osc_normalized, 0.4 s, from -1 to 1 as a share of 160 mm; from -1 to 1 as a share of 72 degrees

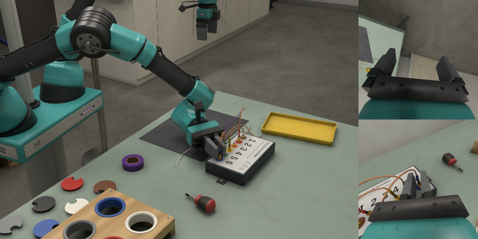R 808 -139 62, 78 -62 -12, -62 -78 0, 14. L 534 441 201, 0 0 -100, 0 100 0, 94. Camera 1147 -1066 684, -39 79 -47, 90 43 -2

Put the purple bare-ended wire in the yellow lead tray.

[-0.145, 0.046, 0.046, -0.011, 0.034, 0.028, 0.70, 0.091, -0.136, -0.019, -0.042, 0.002, 0.090, -0.15]
